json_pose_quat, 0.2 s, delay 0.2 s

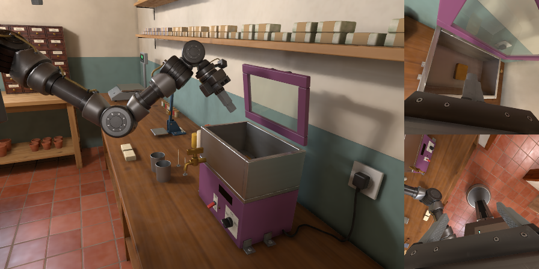R 380 69 650, 0 0 -100, 0 -100 0, 110. L 700 504 374, 63 6 -77, 62 -64 46, 0. Camera 890 -292 592, -32 88 -36, 94 35 3
{"right": {"position": [0.380, 0.069, 0.650], "rotation": [0.000, 1.000, 0.001, 0.000], "gripper": 0.110}, "left": {"position": [0.700, 0.504, 0.374], "rotation": [0.117, 0.849, 0.406, 0.317], "gripper": 0.000}}

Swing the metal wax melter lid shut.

{"right": {"position": [0.381, 0.069, 0.650]}, "left": {"position": [0.668, 0.558, 0.399], "rotation": [0.225, 0.788, 0.413, 0.397]}}
